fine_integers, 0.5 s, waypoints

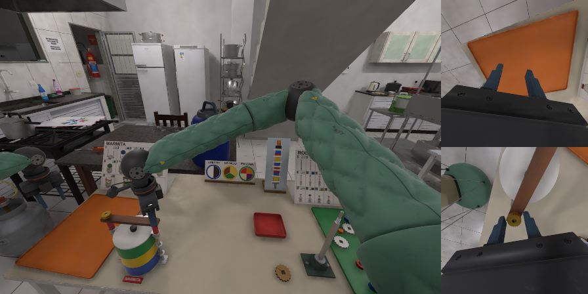R 582 120 246, 0 0 -100, 95 31 0, 37. L 819 557 181, -1 0 -100, 66 -75 0, 48. Base. Camera 154 -14 710, 87 -20 -46, -22 -98 1
58162,12016,24601,-18423,-25413,38,3713,81943,55719,18124,-29369,-11129,86,4784,0,0,0

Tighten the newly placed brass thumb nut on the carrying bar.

58141,11998,24573,-2877,-31240,10,3713,81934,55740,18139,-29370,-11132,89,4784,-4,1,1
